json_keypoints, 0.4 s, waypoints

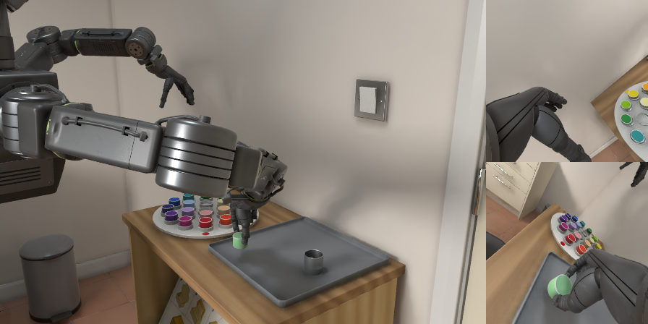R 449 -237 65, 0 0 -100, 23 97 0, 18, tips 13 18 105, 13 59 105, 6 37 56, -8 34 51, -18 33 45. L 535 215 304, 0 0 -100, -100 0 0, 81, tips 13 10 103, 18 -89 104, 3 -90 105, -11 -90 102, -24 -88 86. Base. Camera -52 -960 481, 55 79 -27, 82 -58 -1
{"right": {"points": [449.3, -236.9, 185.0, 444.7, -255.6, 65.0, 453.5, -219.0, 64.9], "thumb": [12.8, 17.5, 104.6], "index": [12.8, 58.8, 105.2], "middle": [5.8, 36.7, 55.7], "ring": [-7.9, 33.8, 50.5], "little": [-17.7, 33.0, 45.4]}, "left": {"points": [535.3, 214.4, 423.7, 484.8, 214.6, 303.8, 585.4, 214.6, 303.6], "thumb": [12.6, 10.3, 103.3], "index": [17.7, -89.0, 104.3], "middle": [3.3, -89.5, 105.2], "ring": [-10.5, -90.1, 102.1], "little": [-23.6, -87.9, 85.7]}, "base": [0.0, 0.0, 0.000]}

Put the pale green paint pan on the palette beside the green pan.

{"right": {"points": [486.2, -120.6, 189.8, 484.0, -132.0, 69.9, 487.3, -109.7, 69.8], "thumb": [13.7, 30.3, 102.2], "index": [14.7, 47.1, 102.5], "middle": [5.8, 36.7, 53.6], "ring": [-7.9, 33.8, 48.7], "little": [-17.5, 33.4, 44.6]}, "left": {"points": [535.9, 215.1, 423.5, 485.4, 215.2, 303.5, 586.0, 215.2, 303.4]}, "base": [-0.2, -0.2, 0.000]}
